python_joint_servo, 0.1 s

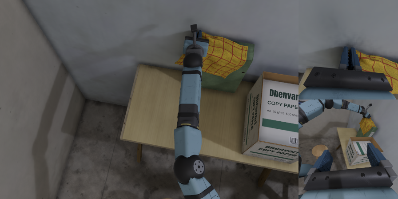R joints 72 18 -24 133 -105 82 4, 385 -52 508, 33 91 -26, 89 -21 40, 94. L joints -66 143 45 42 -42 16 -15, 930 574 376, 94 0 -34, 0 -100 0, 5. Torso joints 186. Camera 205 585 1459, 35 11 -93, 20 -98 -4
right.servo_j([1.254, 0.313, -0.417, 2.321, -1.829, 1.439, 0.063])
right.gripper.move(0.094)
left.servo_j([-1.158, 2.491, 0.790, 0.732, -0.726, 0.276, -0.258])
left.gripper.move(0.005)
torso.move(0.186)

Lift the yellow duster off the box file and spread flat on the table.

left.servo_j([-1.160, 2.491, 0.792, 0.729, -0.726, 0.277, -0.259])
left.gripper.move(0.006)
